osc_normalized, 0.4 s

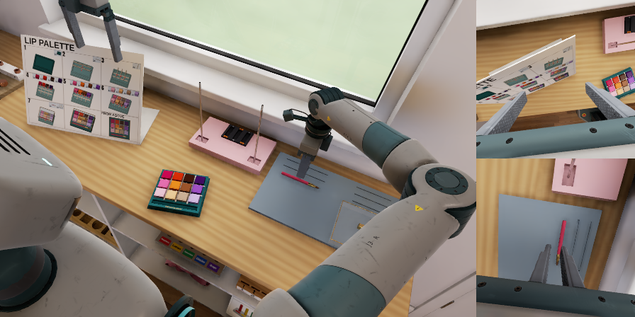R 686 -187 77, -1 0 -100, 100 1 -1, 20. L 605 458 317, 0 0 -100, 0 -100 0, 128. Base. Camera 42 -243 813, 60 26 -76, 45 -89 6

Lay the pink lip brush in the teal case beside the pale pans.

[0.023, -0.004, -0.070, 0.000, 0.000, 0.000, 0.68, -0.001, 0.001, 0.000, 0.000, 0.000, 0.000, -1.00, 0.000, 0.000, 0.000]
